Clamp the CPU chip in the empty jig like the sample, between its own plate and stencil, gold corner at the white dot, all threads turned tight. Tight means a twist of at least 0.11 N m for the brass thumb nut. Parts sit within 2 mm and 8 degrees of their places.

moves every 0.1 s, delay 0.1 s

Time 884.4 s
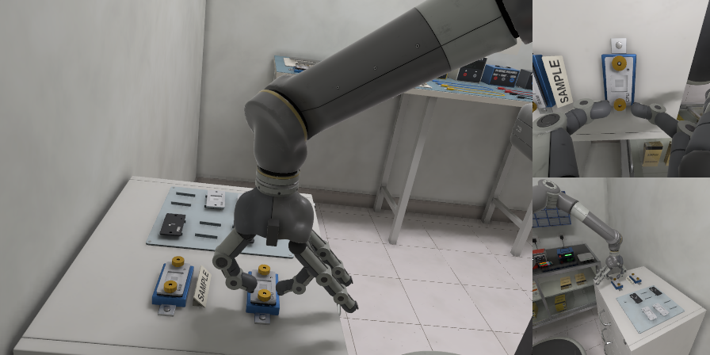C524 R512608391503600500600497506028t500473658i530625657m500524660r470625657e580479356

R499501536500461500500
R499506526500471500500
R499512512500486500500
R500510503501495500500
hold
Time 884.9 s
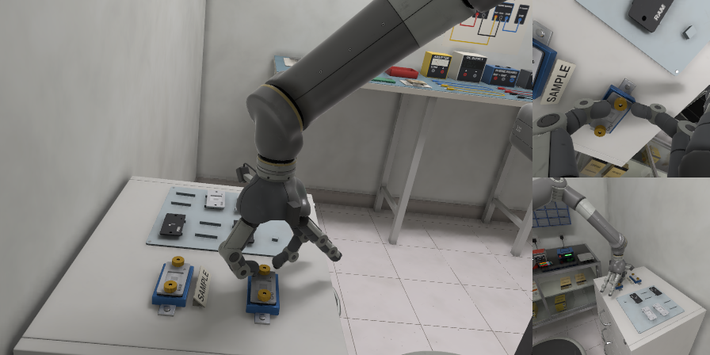C524 R512612404503600502585497553028t500473658i530625656m500524660r470625657e573476365

hold
hold
hold
R500499500t500505500m500495500
hold
R500499500m500495500
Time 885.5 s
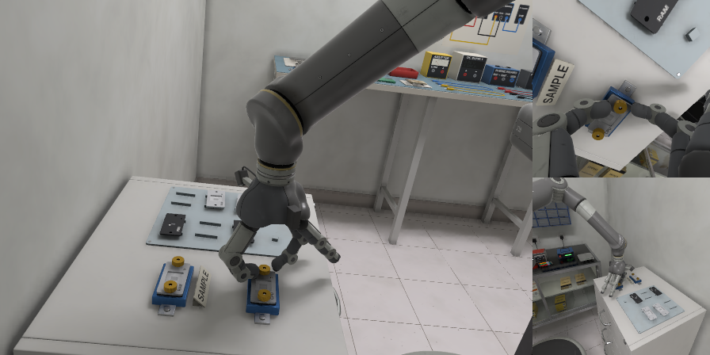C524 R512612404503600502585496553024t500475658i530625656m500522660r470625657e573476365

Rt500504500m500495500
Rm500495500
R500500501500503500500t500498500m500495500
R500500501500518500500t500501499i500499501m500496498
R500500500500533500500t500507496i500494505m500489493r500497503
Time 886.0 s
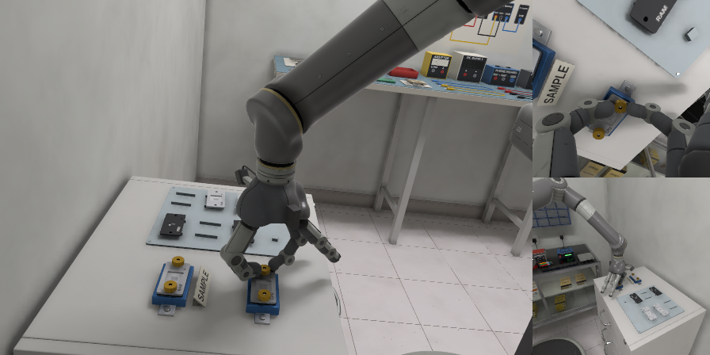C524 R512611404503600502588496548016t500477658i530625656m500517661r470625657e574477364

R499500499500539500500t500513493i500493506m500482488r500493506
R499500499500537500500t500514492i500493506m500480488r500491507
R500500499500522500500t500513493i500492506m500479488r500490508
R500501499500507500500i500492506r500493505
Ri500492506r500496503
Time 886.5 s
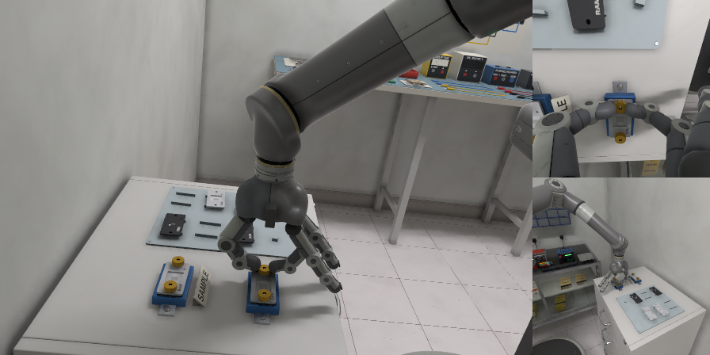C524 R512611404504600500600496494012t500480657i530617663m500515659r470613667e575482360

Ri500492505
Ri500492505
Ri500492505
Ri500492505r500499500
Ri500492504r500499500
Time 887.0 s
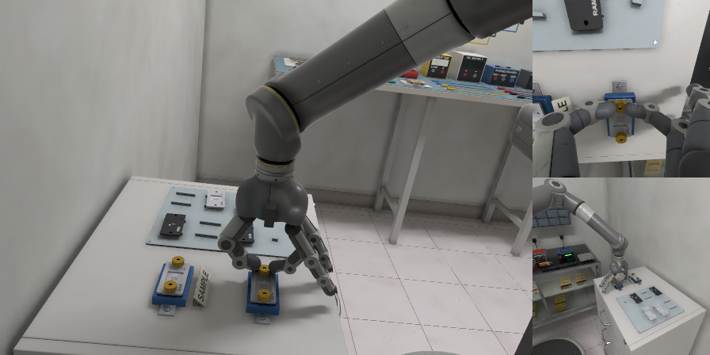C524 R512611404504600500600496493012t500480657i530604672m500515659r470609670e575482360

hold
Rr500496502
Ri500497501r500494504
hold
Ri500498501r500495502
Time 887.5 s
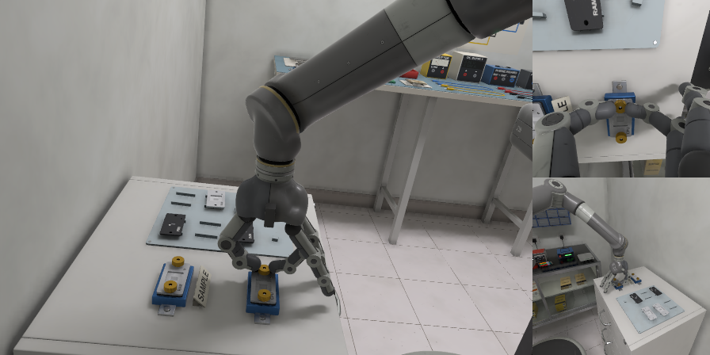C524 R512611404504600500600496493012t500480657i530596676m500515659r470603673e575482360

R500500500r500499500
hold
Rt500513493r500497501
hold
Rt500512494m500481489
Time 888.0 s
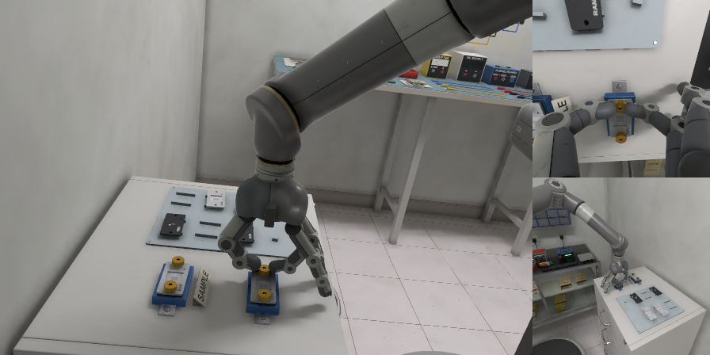C524 R512611404504600500600496494012t500480657i530595676m500515659r470599674e575482360

Rt500505498m500491496r500501500
Rt500499500m500499500r500503499
Rt500498500m500502500
Rt500496500m500503500
Rt500495500m500504500
Rt500493501i500511494m500508500r500510494
Rt500496500i500517491r500515490
Rt500498500i500520488m500504500r500519487
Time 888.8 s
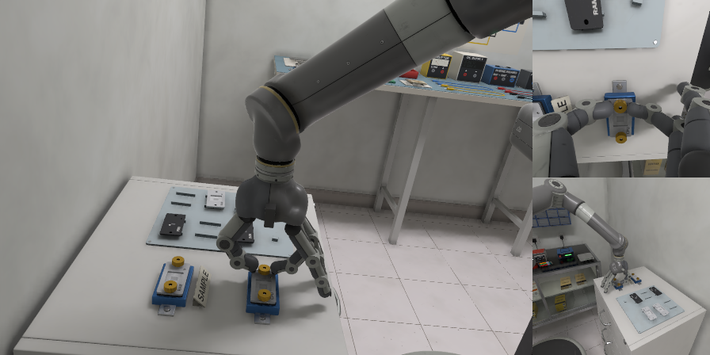C524 R512611404504600500600496493024t500474658i530599674m500521660r470604672e575482360

Ri500516489r500515489
Ri500514490r500511492
Ri500510492r500506495
hold
hold
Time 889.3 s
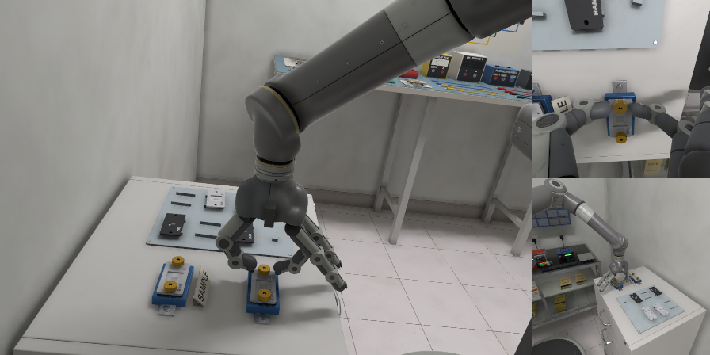C524 R512611404504600500600496493028t500473657i530622660m500524660r470623658e575482360

R500498500t500494501m500507501r500501499
R500496500i500501499
R500492500
R500487500t500497500
R502477500m500501500
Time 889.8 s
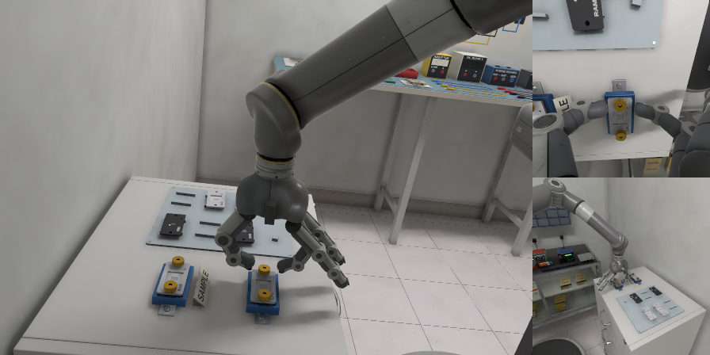C524 R512609404504600500600496493038t500468658i530624657m500530660r470624657e575481360

R506467501
R514462502
R521462503
R520470504
R515481503
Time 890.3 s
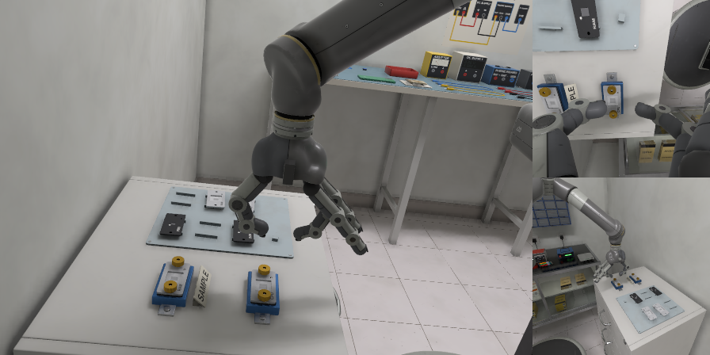C524 R519590405503600500600497493040t500467658i530625657m500531660r470624657e586464360

R508491502
hold
hold
hold
hold
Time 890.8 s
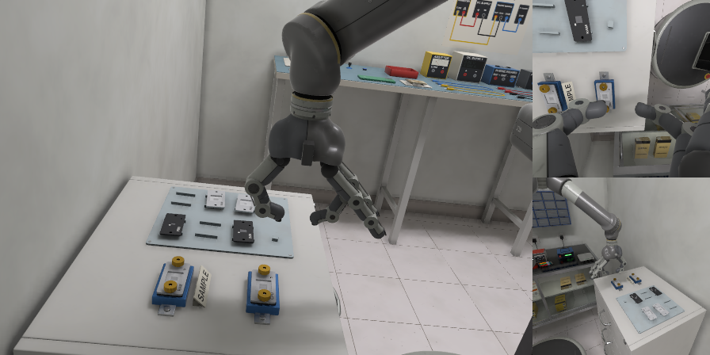C524 R522586405504600500600497493040t500467658i530625657m500531660r470624657e588462360

hold
hold
hold
hold
hold
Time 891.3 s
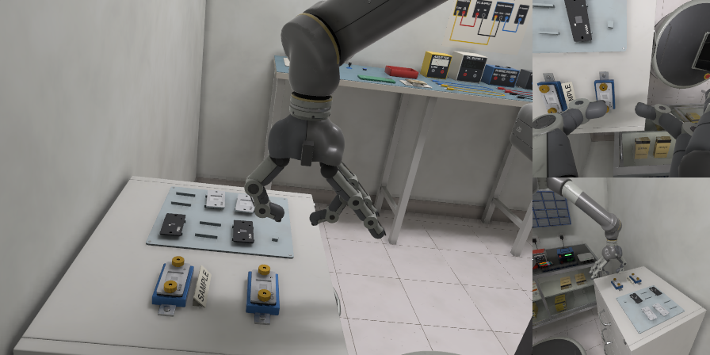C524 R522586405504600500600496493040t500467658i530625657m500531660r470624657e588462360

hold
hold
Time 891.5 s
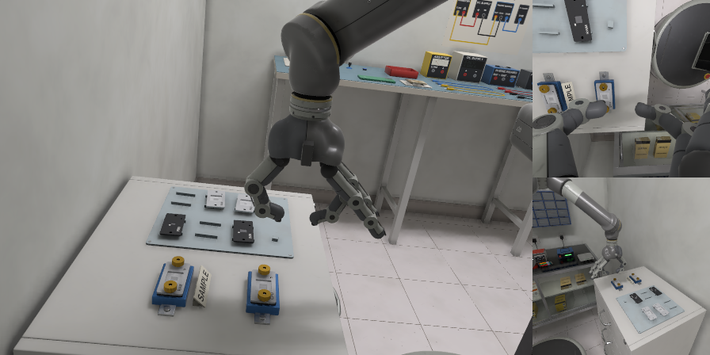C524 R522586405504600500600496493040t500467658i530625657m500531660r470624657e588462360

R500500500
hold
hold
hold
R500500500
done
